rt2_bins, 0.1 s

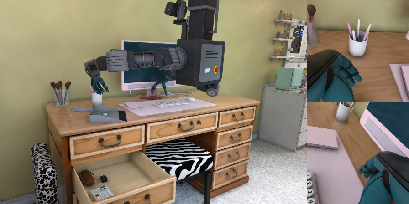R 440 -139 908, -4 12 -99, 86 51 3, 96, tips 15 -12 123, 21 106 124, 4 106 125, -13 107 122. L 487 365 980, -22 -55 -81, -97 7 21, 44, tips 15 -17 124, 21 -76 125, 4 -76 125, -12 -77 122. Base. Camera -759 1232 1250, 66 -72 -22, -73 -68 3

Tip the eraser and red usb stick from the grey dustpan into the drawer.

0 128 128 128 128 128 128 0 128 128 128 128 128 128 128 128 128 128 128 128 127 133 128 125 125 124 137 128 128 128 128 128 128 128 128 128 128 128 128 128 128 128
